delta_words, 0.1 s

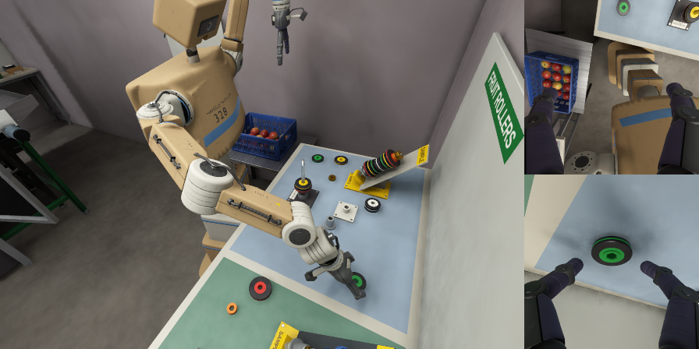R 180 668 315, 49 87 9, -17 0 99, 69, tips 0 -43 146, 0 43 147. L 55 256 991, 0 100 0, -25 0 -97, 126, tips 0 75 146, 0 -74 147. Base. Camera 704, -7 65 76, 99 11 0

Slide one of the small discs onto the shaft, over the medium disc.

R right 5 down 16 away 1 tipaway 0 close 12t500507499i500489499 L right 0 tipaway 0 B500500500
